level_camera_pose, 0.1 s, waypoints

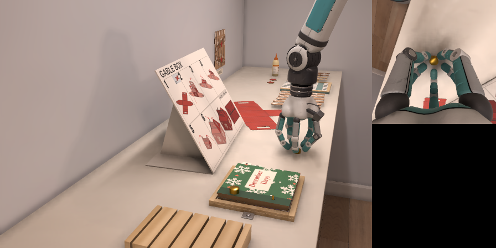R 312 421 1024, 0 100 0, -75 0 67, 34, tips 0 -24 146, 24 -8 147, 15 20 147, -15 20 146, -24 -7 146. Camera 1244, -1 32 95, 100 2 0
R578605506500600500425500567034t500500500i500500500m500500500r500500500l500500500

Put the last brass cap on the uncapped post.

R578608506500600500426500567034m499501500
